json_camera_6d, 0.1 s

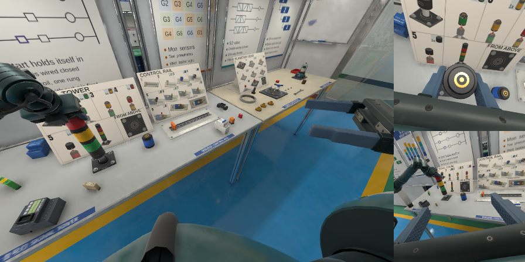R 239 -31 265, -86 -21 47, 50 -53 69, 110. L -423 -41 450, -30 24 92, 87 -32 37, 49. Base. Camera 489, 0 -77 -64
{"right": {"position": [0.239, -0.031, 0.265], "rotation": [-0.107, -0.826, -0.554, 0.504, -0.526, 0.686], "gripper": 0.110}, "left": {"position": [-0.423, -0.041, 0.450], "rotation": [-0.384, -0.916, 0.114, 0.874, -0.320, 0.366], "gripper": 0.049}, "base": [0.000, 0.000, 0.000]}

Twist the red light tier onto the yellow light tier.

{"right": {"position": [0.238, -0.032, 0.265], "rotation": [-0.108, -0.826, -0.554, 0.504, -0.526, 0.686], "gripper": 0.110}, "left": {"position": [-0.423, -0.038, 0.453], "rotation": [-0.195, -0.964, 0.180, 0.970, -0.162, 0.182], "gripper": 0.039}, "base": [0.000, 0.000, 0.000]}
